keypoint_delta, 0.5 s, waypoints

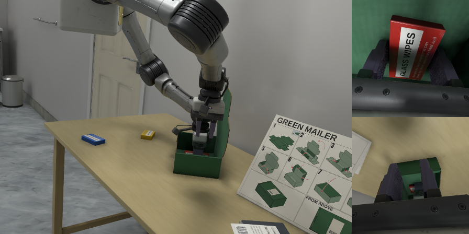R 129 334 1052, 0 100 0, -100 0 4, 30. L 147 524 1344, 0 100 0, 4 0 100, 66. Base. Camera 542, 3 27 96, 99 -11 0

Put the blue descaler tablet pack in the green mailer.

R500500500 L491423502501500500499500500 B500500500
